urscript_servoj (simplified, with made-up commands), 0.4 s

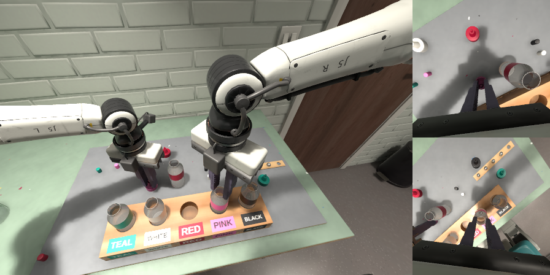R joints 119 28 -108 122 -70 75 -43, 333 -84 139, 0 -1 -100, -77 -64 1, 25. L joints 97 30 -108 101 -86 75 -131, 448 115 35, 0 0 -100, -34 -94 0, 17. Torso joints 334. Base. Camera 151 -15 490, 71 -13 -69, -18 -98 0
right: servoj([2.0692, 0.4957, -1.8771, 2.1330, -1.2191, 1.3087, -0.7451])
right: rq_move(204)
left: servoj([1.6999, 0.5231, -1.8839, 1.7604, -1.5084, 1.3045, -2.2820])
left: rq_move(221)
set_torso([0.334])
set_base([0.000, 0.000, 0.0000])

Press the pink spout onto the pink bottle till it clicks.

right: servoj([2.0862, 0.5290, -1.8644, 2.1224, -1.1951, 1.3395, -0.7844])
left: servoj([1.7488, 0.5251, -1.8810, 1.7733, -1.4643, 1.3235, -2.2822])
left: rq_move(255)
set_base([0.000, 0.000, 0.0003])
